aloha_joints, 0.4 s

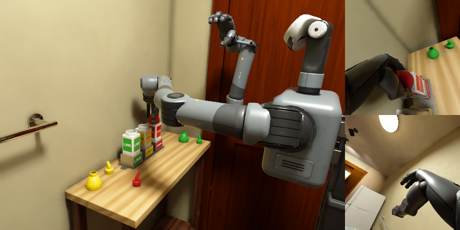R joints 55 13 18 133 92 -72 16, 368 -40 572, -4 95 -32, 12 32 94, 68, tips 17 4 124, 27 89 125, 6 89 125, -16 89 121. L joints 86 25 -66 62 89 -58 -6, 697 -88 161, 0 0 -100, -52 85 0, 54, tips 17 -12 124, 27 -82 125, 6 -83 125, -15 -76 121. Torso joints 615. Base. Camera 17 837 521, 51 -82 -28, -84 -54 4
[1.498, 0.429, -1.146, 1.085, 1.549, -1.017, -0.105, 0.57, 0.017, -0.012, 0.124, 0.027, -0.082, 0.125, 0.006, -0.083, 0.125, -0.015, -0.076, 0.121, 0.953, 0.227, 0.322, 2.326, 1.613, -1.251, 0.282, 0.71, 0.017, 0.004, 0.124, 0.027, 0.089, 0.125, 0.006, 0.089, 0.125, -0.016, 0.089, 0.121, 0.615, 0.000, 0.000, 0.000]

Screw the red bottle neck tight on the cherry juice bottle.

[1.561, 0.464, -1.353, 1.289, 1.120, -1.083, 0.950, 0.62, 0.017, -0.009, 0.124, 0.027, -0.083, 0.125, 0.006, -0.084, 0.125, -0.015, -0.078, 0.121, 0.955, 0.228, 0.323, 2.323, 1.614, -1.252, 0.282, 0.72, 0.017, 0.004, 0.124, 0.028, 0.088, 0.125, 0.006, 0.089, 0.125, -0.017, 0.089, 0.121, 0.614, 0.000, 0.000, 0.000]
